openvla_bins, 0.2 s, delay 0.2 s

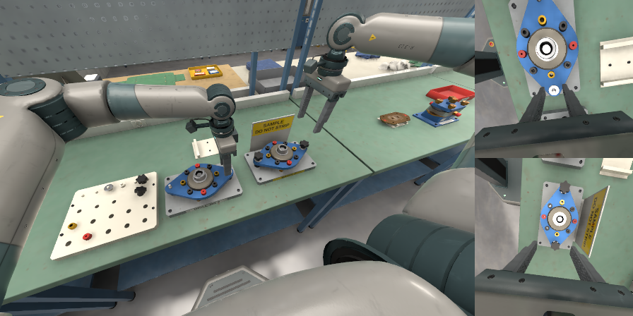R 259 -132 572, 0 67 74, -32 -70 63, 84. L -44 33 589, 0 67 74, -32 -70 64, 44. Base. Camera 530, 0 -67 -74

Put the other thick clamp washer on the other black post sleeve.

128 128 128 128 128 128 168 92 129 123 128 128 128 87 128 128 128
